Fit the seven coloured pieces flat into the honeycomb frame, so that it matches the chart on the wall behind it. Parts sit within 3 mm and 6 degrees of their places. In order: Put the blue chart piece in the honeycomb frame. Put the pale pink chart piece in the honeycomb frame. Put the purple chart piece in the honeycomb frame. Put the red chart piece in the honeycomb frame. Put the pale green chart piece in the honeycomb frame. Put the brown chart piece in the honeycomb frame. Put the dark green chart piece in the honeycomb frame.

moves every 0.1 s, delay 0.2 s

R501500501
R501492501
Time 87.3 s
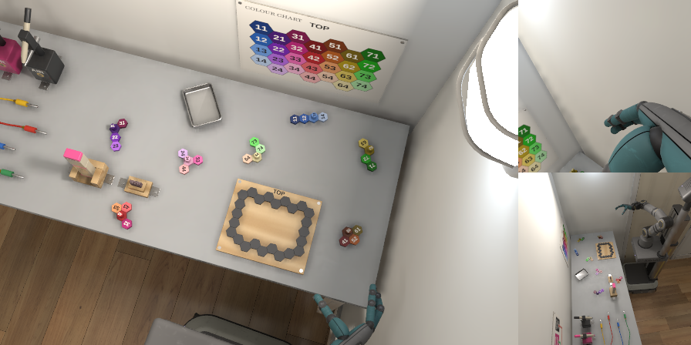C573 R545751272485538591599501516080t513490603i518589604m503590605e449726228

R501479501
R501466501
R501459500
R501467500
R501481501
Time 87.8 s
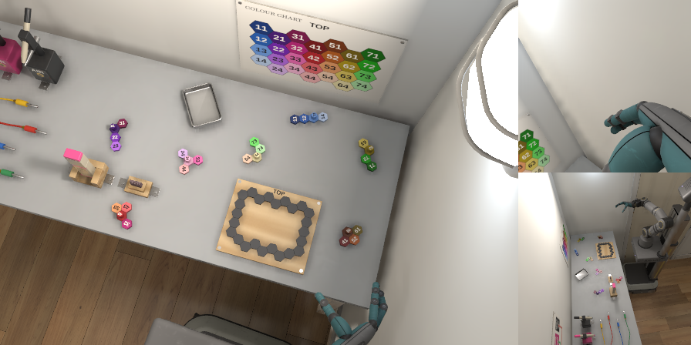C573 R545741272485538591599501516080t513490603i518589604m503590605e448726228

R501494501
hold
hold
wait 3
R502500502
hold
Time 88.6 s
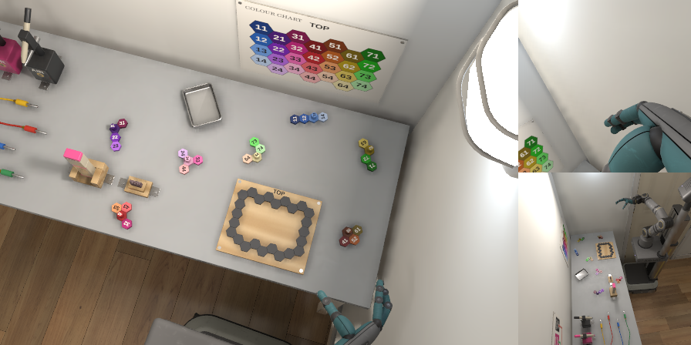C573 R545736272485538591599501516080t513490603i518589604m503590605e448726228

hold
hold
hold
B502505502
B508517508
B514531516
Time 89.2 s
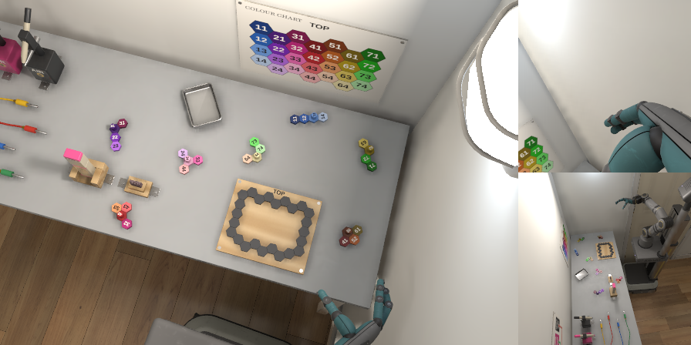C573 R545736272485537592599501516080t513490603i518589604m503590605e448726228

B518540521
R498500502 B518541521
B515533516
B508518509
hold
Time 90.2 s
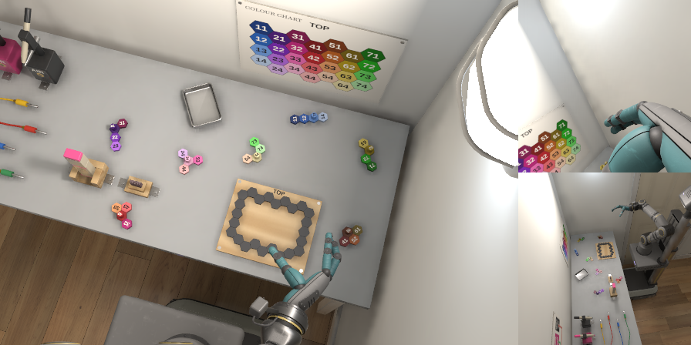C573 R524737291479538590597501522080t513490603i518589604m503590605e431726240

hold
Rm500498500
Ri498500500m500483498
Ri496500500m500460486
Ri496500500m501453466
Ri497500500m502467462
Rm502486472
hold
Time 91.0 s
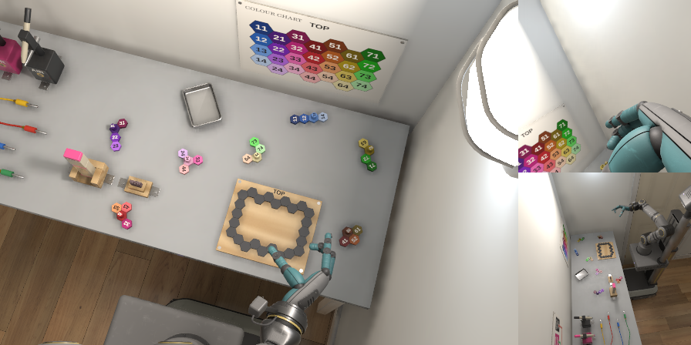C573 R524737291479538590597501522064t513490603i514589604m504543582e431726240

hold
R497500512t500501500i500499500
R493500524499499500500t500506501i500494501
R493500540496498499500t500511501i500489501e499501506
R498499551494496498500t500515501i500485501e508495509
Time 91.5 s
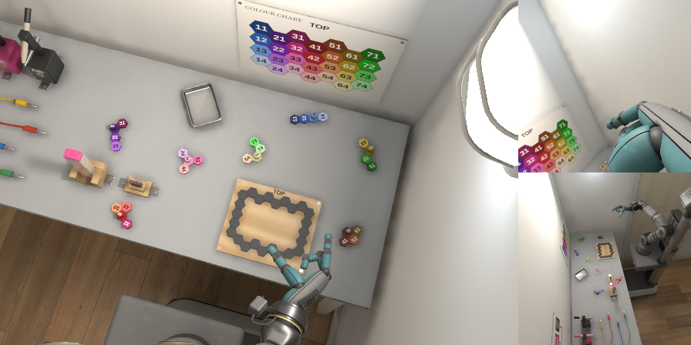C573 R524737293479538590597501523058t513490603i513588604m506536563e430727240

R504499561492495498500t500513500i500487500e521488509
R509499568491493497500t500512500i500487500e532483508
R512499570490493497500t500513500i500488500
R515499571489493496500t500504500i500498500
R517499571489493496500t501512499i501490499m500500498
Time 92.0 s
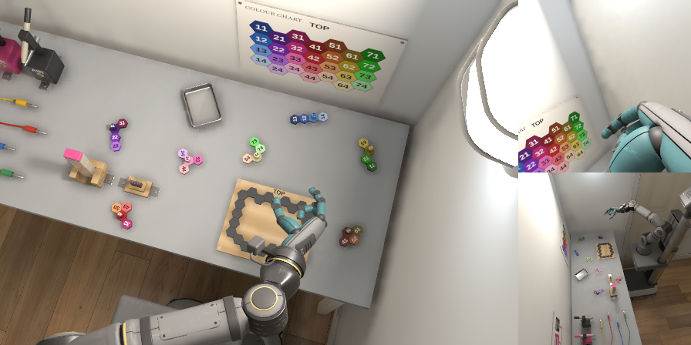C573 R524737318473549583595501530029t513509605i513567605m506536563e440721244

R518500570489493496500t500501500i500496500m500501500
R517499561491493496500t500503500
R515495550494494496500t500504499i500497499m499500500
R515493544495495496500t499500500i499500500
R519494550495495496500t500504499i500496499
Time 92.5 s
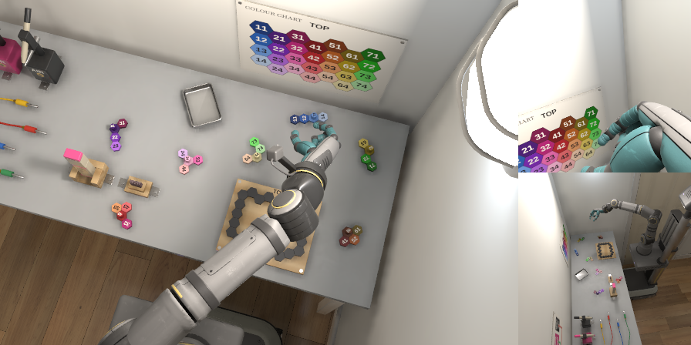C573 R530738348467564569591502541018t513517604i513560605m506537563e472716246

R523498559493494495500t501513497i502487497m500500498
R524507559492495495500t500501500i500499500m501500500
R520513551492496495500t499497501i499505501m500500501
R516516542493496495500
R512520531494496496500i499504501
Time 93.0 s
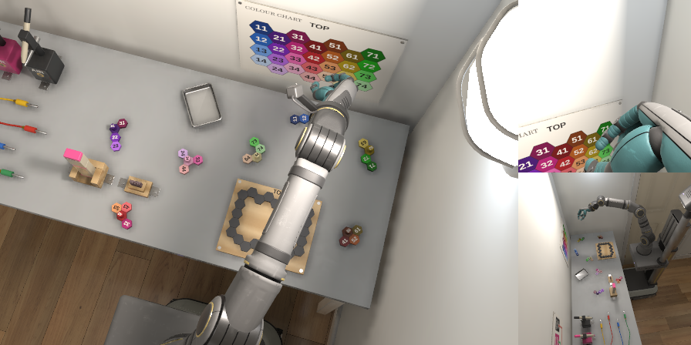C573 R538737372466573559587501549007t513525603i514553604m505536561e500731266

R509524523495497496500
R507523515496497497500t500499500e492543541
R504516508e491534532
Re493520518
hold
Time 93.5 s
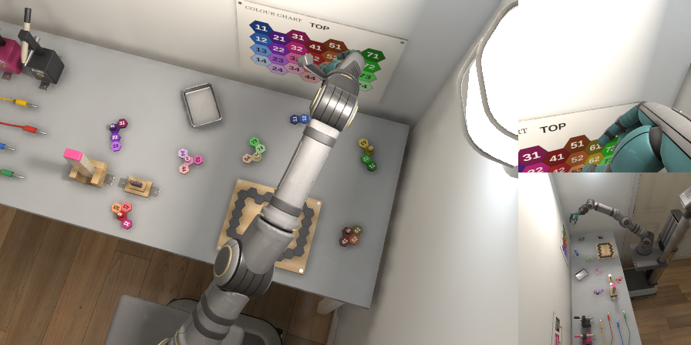C573 R543747383467580551584501554015t512520604i513559605m505536562e499750288

hold
R500499500
hold
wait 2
R501500500e500501499
R500504500e500505500
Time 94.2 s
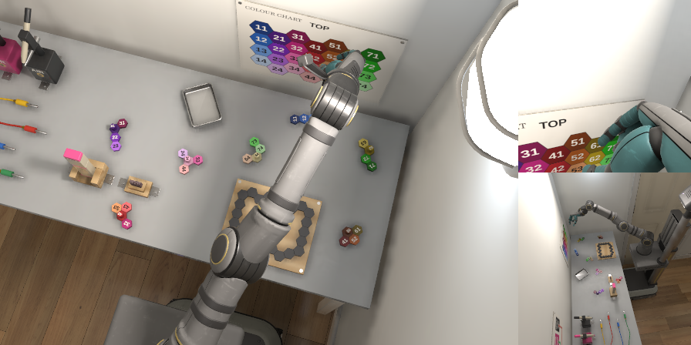C573 R543748384467580550584501554015t512520604i513559605m505536562e498752289

R500510500e500511500
R500516500e500517500
R500521499e496528507
R500526499e493537512
R500528500e494536510
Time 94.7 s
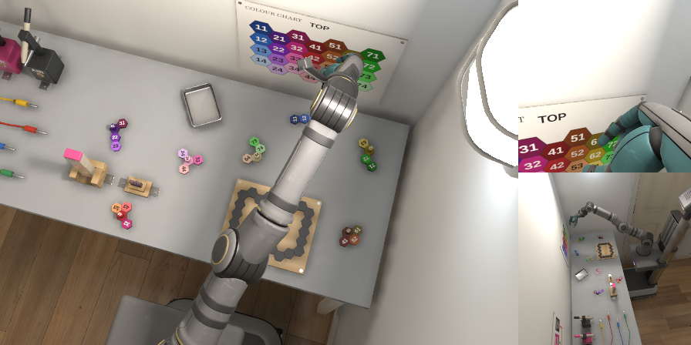C573 R543753384467580550584501554015t512520604i513559605m505536562e498758290

R500526500e498529504
R500523500e500524500
R500523499e500523500
R500523500e500524500
R501523500e500524500
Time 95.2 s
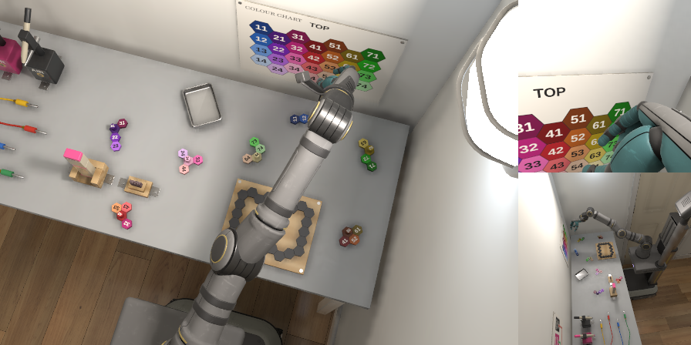C573 R543765384467580550584501554015t512520604i513559605m505536562e497772292

R501522500e500522500
R501521499e500522500
R500521499e500522500
R500523499e500523500
R500524500e500525500
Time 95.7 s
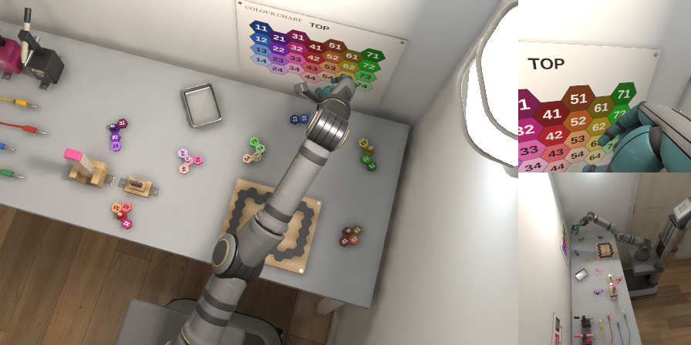C573 R543776384467580550584501554015t512520604i513559605m505536562e497782292

R500523500e500525500
R500523500e500524500
R500523500e500524500
R500523500e500524500
R500523500e500523500
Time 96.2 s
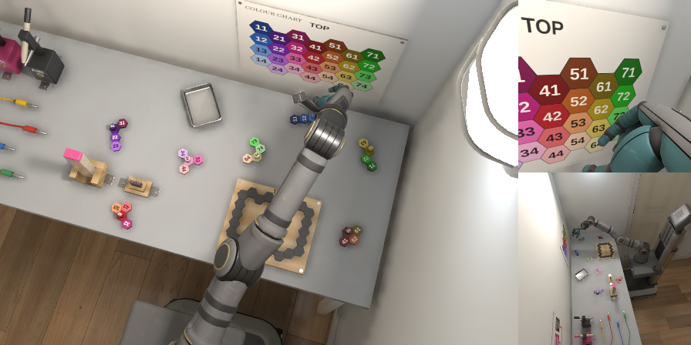C573 R543787384467580550584501554015t512520604i513559605m505536562e497793292

R500523500e500523500
R500523500e500523500
R501522499e500523500
R501521499e501521498
R500517500e504512492
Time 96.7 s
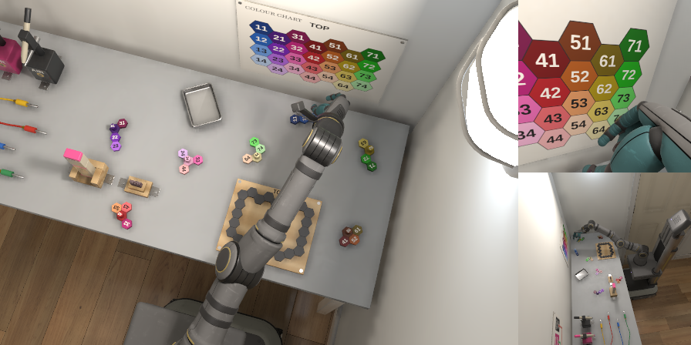C573 R543798384467580550584501554015t512520604i513559605m505536562e497804292

R500512500e506503488
Re504499490
hold
hold
hold
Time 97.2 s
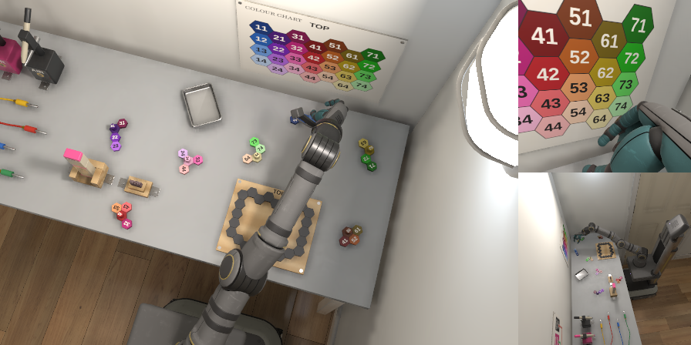C573 R543802384467580550584500554015t512520604i513559605m505536562e498806289

hold
R502506501500500499500e510481481
R503514501e514473471
R503522500499499499500e512477472
R503528502498499499500e508489484
R503533504498498499500e507497492
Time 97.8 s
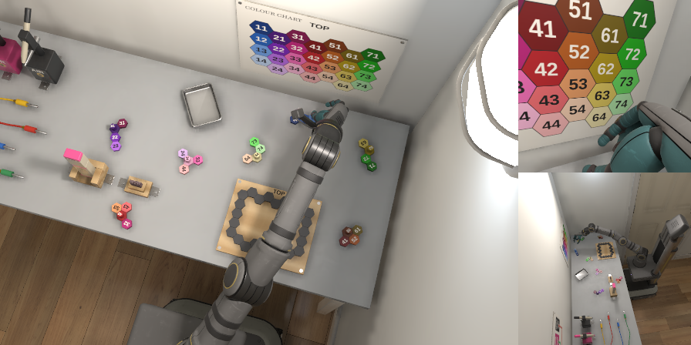C573 R544807384468580550584500555015t512520604i513559605m505536562e502800281

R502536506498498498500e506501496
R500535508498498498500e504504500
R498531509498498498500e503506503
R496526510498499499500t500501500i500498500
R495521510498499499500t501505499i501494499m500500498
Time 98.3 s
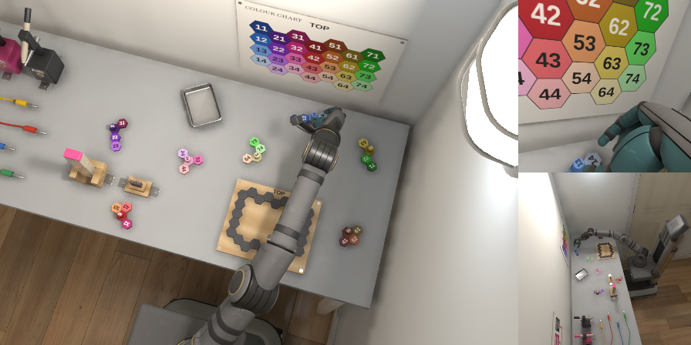C573 R544822387468583546582500557015t512520604i513559605m505536562e504800280

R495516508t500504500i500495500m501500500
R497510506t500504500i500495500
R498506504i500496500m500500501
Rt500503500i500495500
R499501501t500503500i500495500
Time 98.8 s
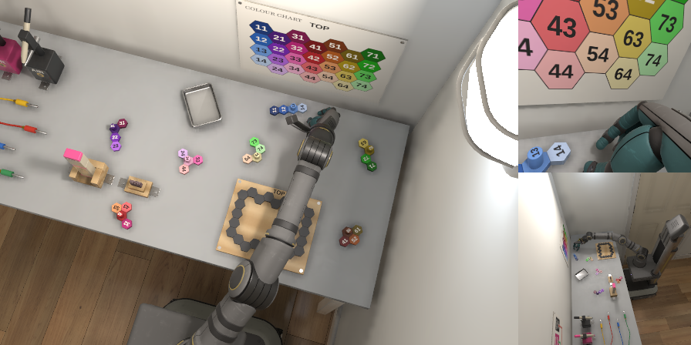C573 R542829390469584544582500558007t513524604i513553605m506536562e504803282

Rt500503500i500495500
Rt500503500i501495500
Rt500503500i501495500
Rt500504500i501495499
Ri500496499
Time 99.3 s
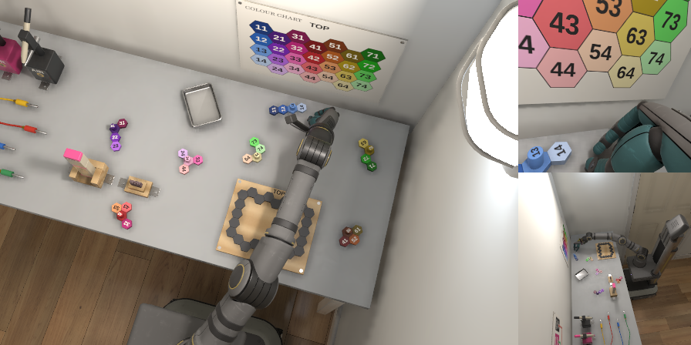C573 R542830391469584544582500558000t513528604i514546606m505536562e504803282

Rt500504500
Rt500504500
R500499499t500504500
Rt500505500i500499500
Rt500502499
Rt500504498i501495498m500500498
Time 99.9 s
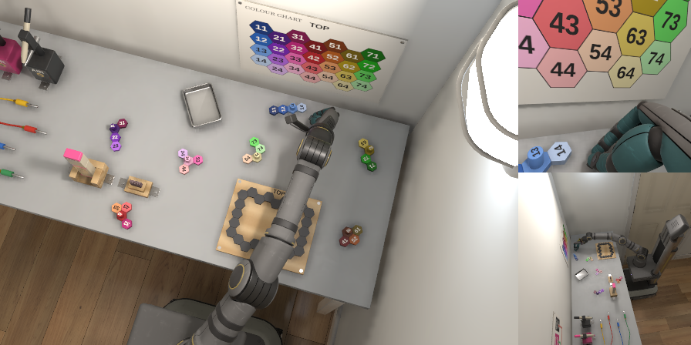C573 R542829391469584544582500558000t513533605i514543605m505536562e504803282

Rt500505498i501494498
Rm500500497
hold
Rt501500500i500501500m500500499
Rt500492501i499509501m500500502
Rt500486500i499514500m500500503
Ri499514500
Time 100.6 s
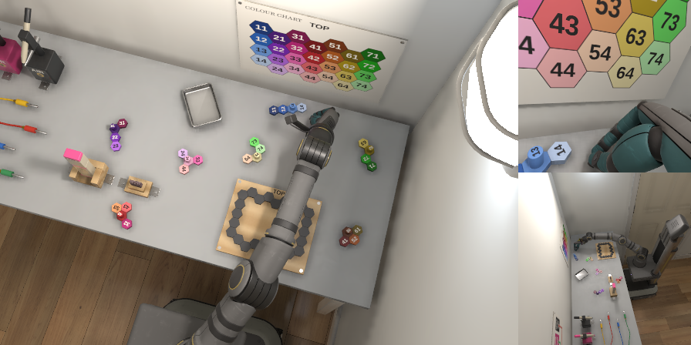C573 R542829390469584544582500558000t513532605i514545606m505536560e504803282

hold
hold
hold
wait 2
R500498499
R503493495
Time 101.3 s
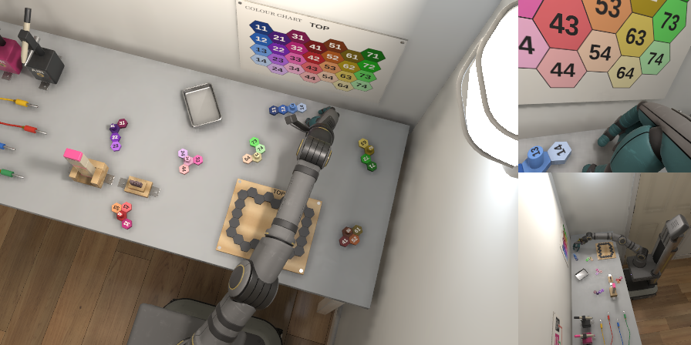C573 R542829390469584544582500558015t513520604i513559606m505536562e504803282

R506487491
R509482486
R511479484
R510480486
R508484489
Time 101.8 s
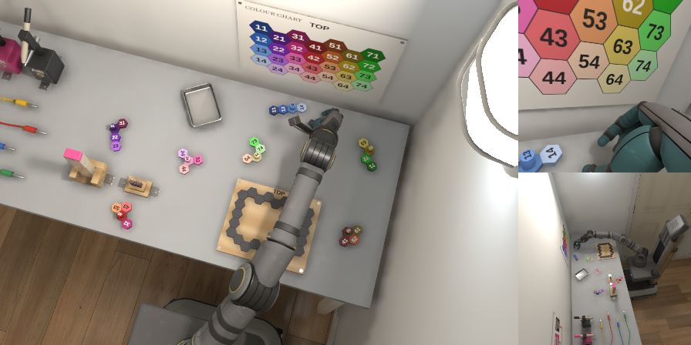C573 R545824386469584544582500558015t513520604i513559606m505536562e505800279

R504490494
hold
hold
hold
R492501504
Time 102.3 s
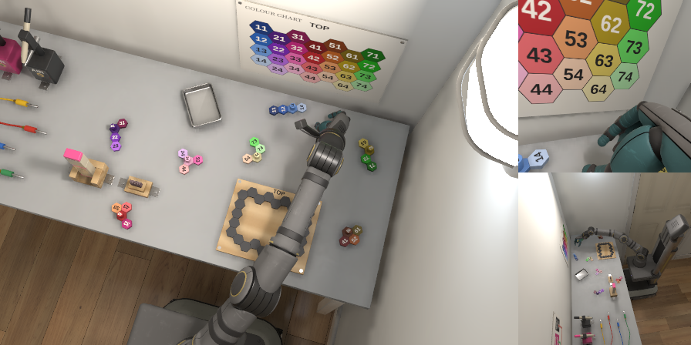C573 R547819383469584544582500558015t513520604i513559606m505536562e505799278

R483503510
R473506516500499500500
R470509519
R470513520
R473514520t500502500i500498500
R479516518500499500500t500504500i500495499
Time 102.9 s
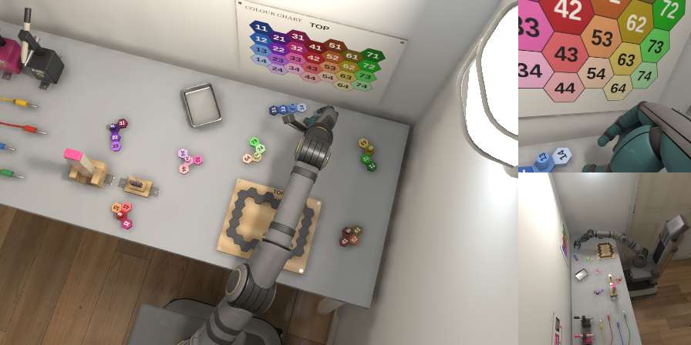C573 R537822389468584544581500558015t513520604i513559606m505536562e501798281

R485514515t500502500i500497500
R490512511t500504500i500495500
R494509507t500504500i500496500
R497505504i500495500
Rt500504500i500495500
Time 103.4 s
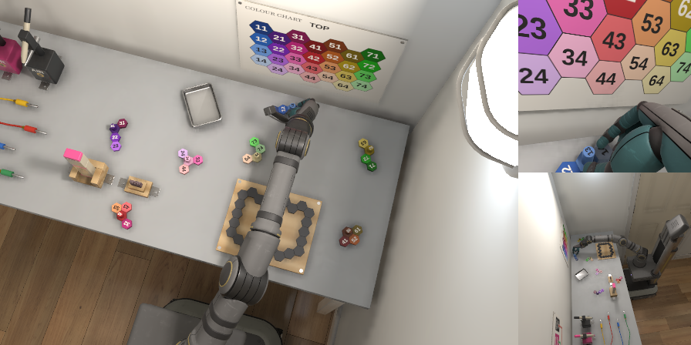C573 R529829396468584544581500559009t513524604i513554606m505536562e498801285

Rt500504500i501495500
Rt500501500
Rt500503499i501495498
Rt500506498i500494497m500500497
Rt501508498i501493498
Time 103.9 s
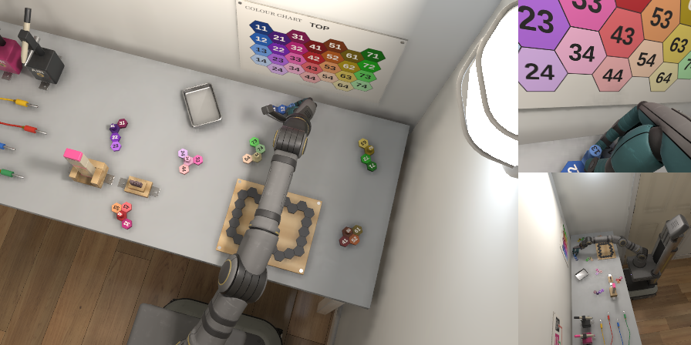C573 R528829397468584544581500559004t513526605i514550606m505536562e498801285

R500497499
R499487498m500500497
R498475495500502500500
R494466487500508500500
R489466477500516500500m500500498
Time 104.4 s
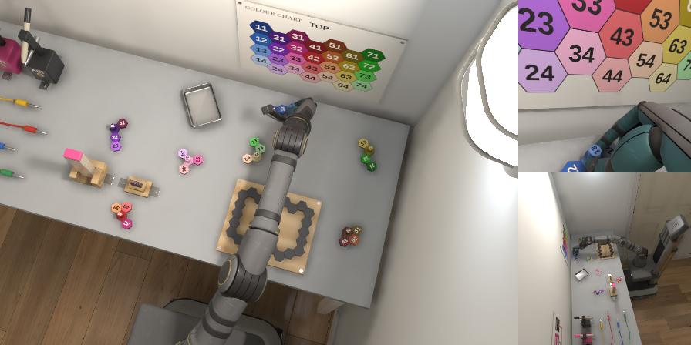C573 R528827396468584544581500559003t513527604i514549606m505537558e498800285

R484475467500525500500
R481487459499531500500e465455466
R480495455499534500500
R480499454499535500500
R480499455500535499500
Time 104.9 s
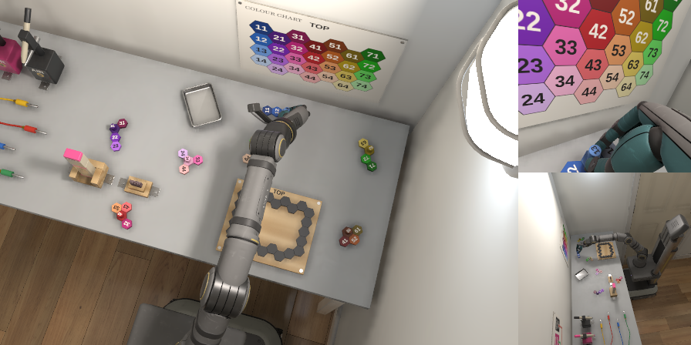C573 R523816384484584552595500530003t513527604i514549606m505537556e485782272

R480500456500535499500
R479500456499535500500
R479500456499536500500
R479500457499536500500
R479500457499535500500
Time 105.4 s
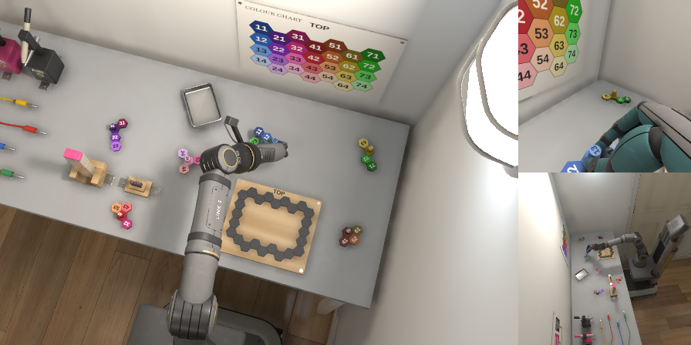C573 R514816363513584553597500475003t513527604i514549606m505537556e473776264

R479501458498535501500
R478501458498535501500
R479500458499535500500
R479500459499535500500
R482501463499531501500
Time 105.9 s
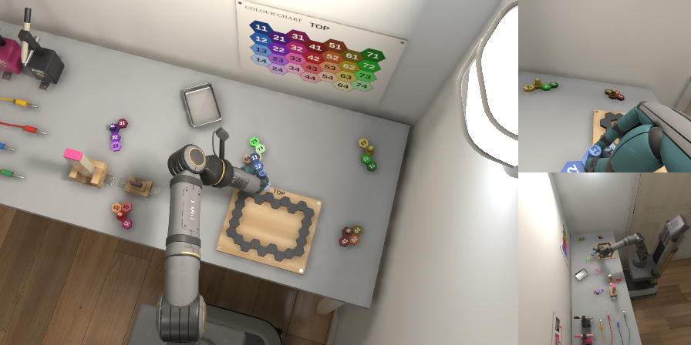C573 R506816343539584538569501428003t513527604i514549606m505537556e470775264

R484503468498527501500
R487506472498523501500e492501502
R489511477499517501500e482500500
R491513483500511501500e476500497
R495509490500506500500e482500497
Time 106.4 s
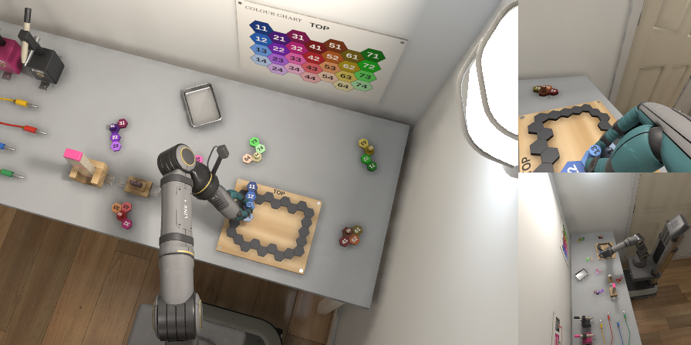C573 R499817326552584517531500405003t513527604i514549606m505537556e466775264

Re491500499
R501501499
hold
hold
R502501501498499507500
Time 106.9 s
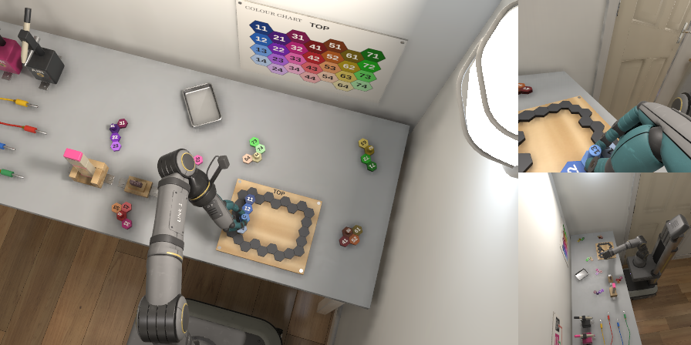C573 R497820322553584513524500403003t513527604i514549606m505537556e462775263

R503503503496499513500
R504505503494500517500
R503506504494500517500
R502506502496500512500
R502507501
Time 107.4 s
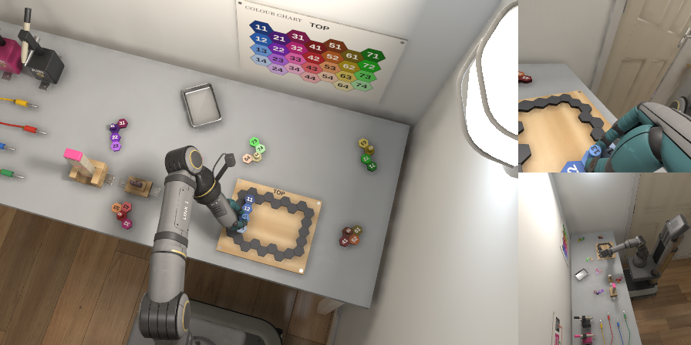C573 R497822323539592509525499403003t513527604i514549606m505537556e463777267

R501506500
hold
R501502500501500499500
R501501500501500497500
R501502500502500493500
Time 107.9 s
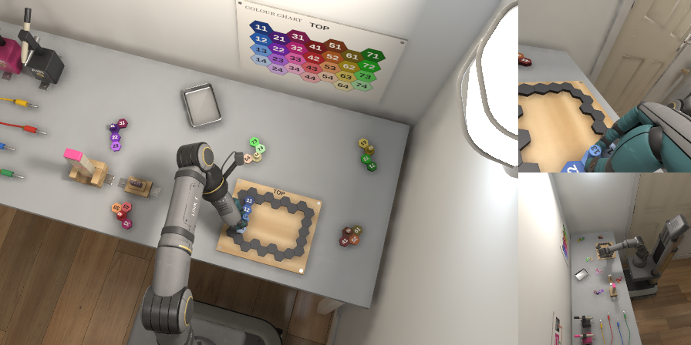C573 R497824323532595506525498403003t513527604i514549606m505537556e463777268

R499504500503500489500
R498505499504500486500t502507499m500501499
R497505499503500487500
R497505499502500490500e490500497
R498504500502500493500e486501499
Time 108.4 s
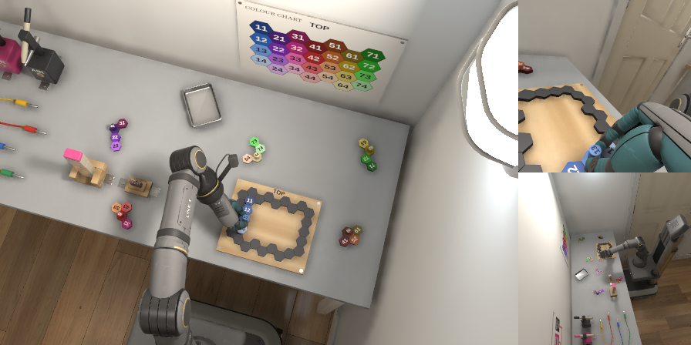C573 R497826323545589510525499403003t513527605i514549606m505537555e462776266

R499502500501500496500e488501499
R500500500501500498500
hold
hold
R500502500500500499500e494502501
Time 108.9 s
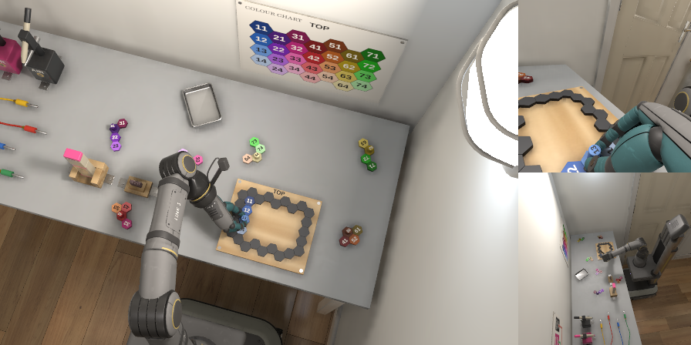C573 R497827323553584512525499403003t514527605i514549606m505538555e458777265

R500503500500500497500t501505498i500495498e489503501
Rt500502499i500498499e490502501
R500500500t500499500i500501500
Rt500499500i500501500
Rt500498500i500502500
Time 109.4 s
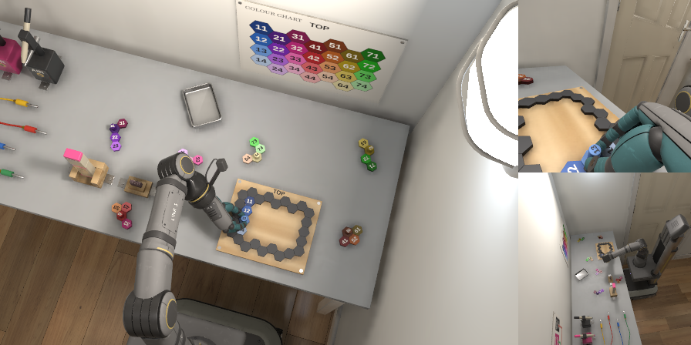C573 R497828323555582513525498403004t513527605i513550606m505538555e455777266

Rt500497500i500502500
R501499500t500495500i500506500m500500501
Ri500506500m500500502
Ri499505500m500498504
Rm500498504
R500494501t499498500i499502500m500499503
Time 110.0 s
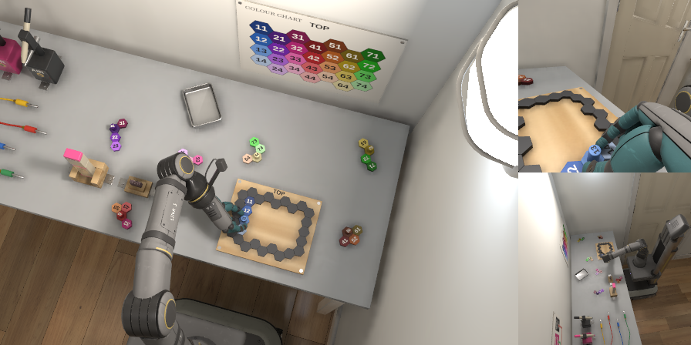C573 R497827323555582513525498403012t513521605i513556606m505537556e455777266

R499483502m500500502
R495474505500495500500m500500502
R489471509500487501500
R482476515500478502500
R477486520500472502500m500501501
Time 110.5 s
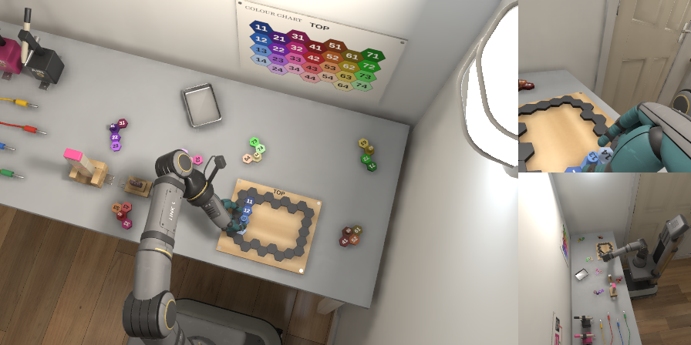C573 R495821324555583514528498404015t513520605i512559606m505536561e455776264

R474494523499469502500
R472499524499468502500
R471499525499467502500
R472500525499467502500
R473500525499467502500
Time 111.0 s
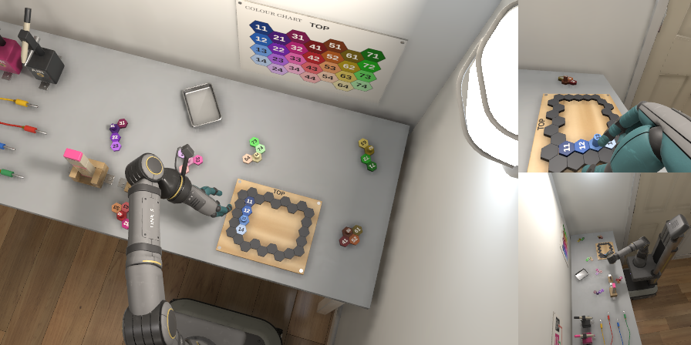C573 R483816334540584535567499426015t512519605i512559606m505536562e456774258

R473500525499468502500
R473500525499468502500
R473500525499468501500
R476503523499471501500
R481507518499479501500
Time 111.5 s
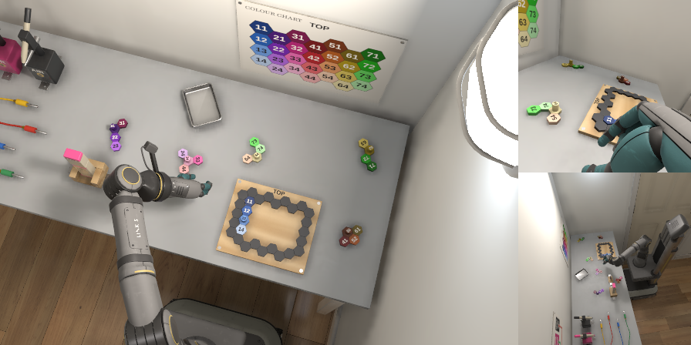C573 R469816346516586548595500469015t512519605i512559606m505536562e458773254

R488508512499488501500
R494506506
R499502502500498500500
hold
hold
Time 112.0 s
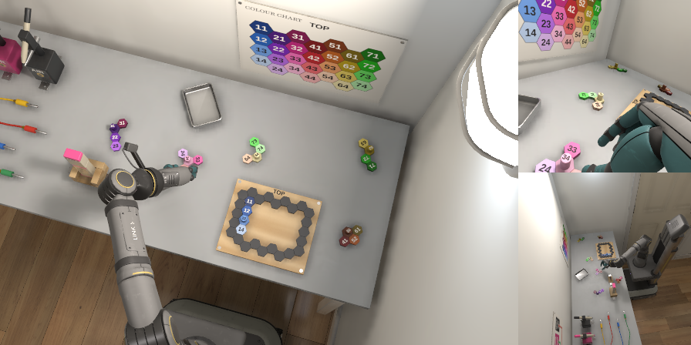C573 R462819353503587549600500494015t512519605i512559606m505536562e458773254

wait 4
R502500500
hold
hold
hold
R501506506
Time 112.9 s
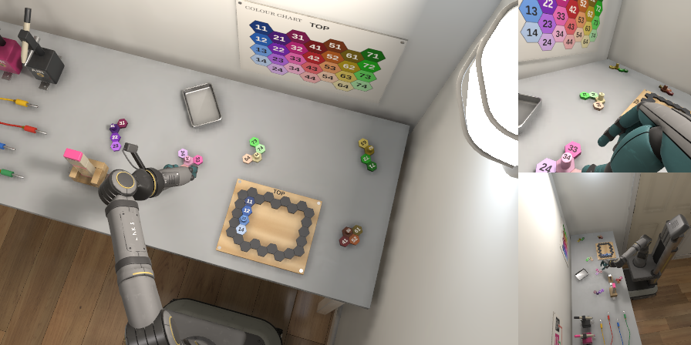C573 R462819353503587549600500495015t512519605i512559606m505536562e458773254

R501512511
R502517516
R502518516t500502499i500497499
R502517514t500503500
R502515512t500504500i500495500
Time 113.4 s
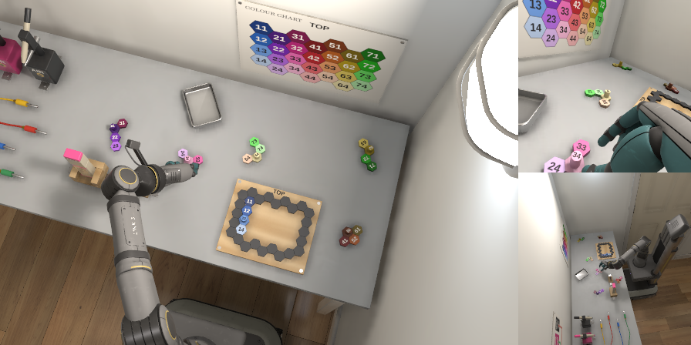C573 R462824357503587549600500495015t512520605i512558606m505536562e455774258

R502511508t500505500i500496500
R501507506t500505500i500495500
R501503503t500505500i501494500
Rt500505500
Rt500505500i501495500
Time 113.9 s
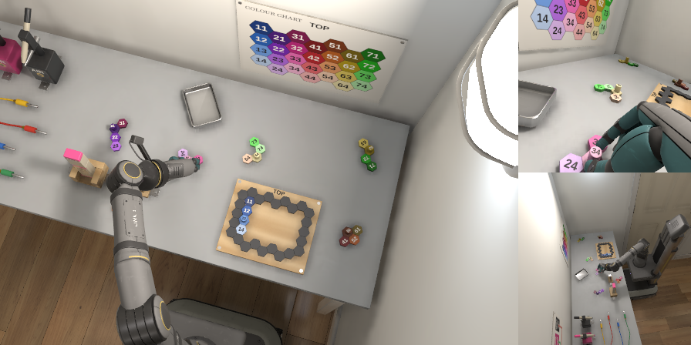C573 R463829361503587549600500495005t513526605i513552605m505537562e453776262

Rt500503499i500497499
Rt501506498i501493498m500500498
Rm500500497
Rt500508498i501492498
R501498500m500500497
R502488499
R504476497500499501500
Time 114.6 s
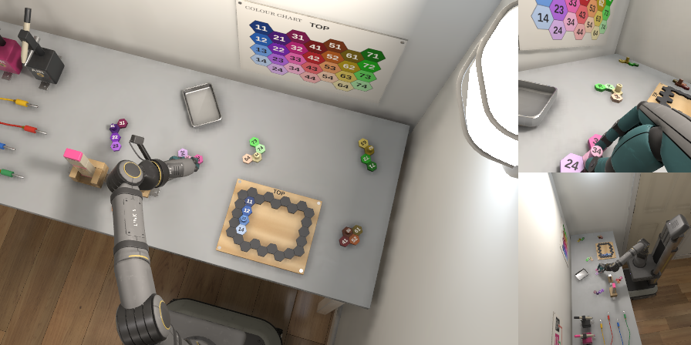C573 R463829361503587549600500495002t512528605i513549606m506537559e453776262

R510467491500494501500t501508498m500500497
R517466484500487500500
R528474473500479500500
R536485465500473500500
R542495458500470500500
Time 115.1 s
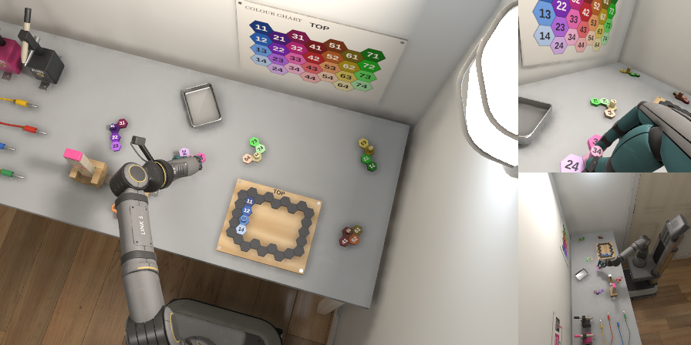C573 R468817356496587549600500509002t512528605i513549606m506537555e462772252

R544499456500468500500e562509433
R545500456500467500500
R544500456500466501500
R544500456500466500500e562544447
R544500457500467500500e562555456
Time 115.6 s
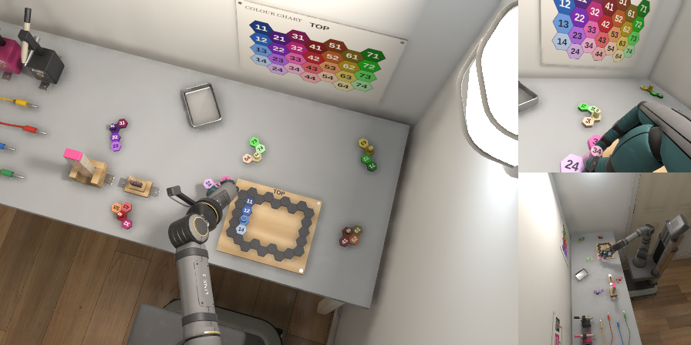C573 R487815336472587541583500556002t512528605i513549606m506537555e489777222

R542502459499468500500e557559468
R538504463499471500500e546557478
R528509472499478500500
R519513482500487500500
R509510491
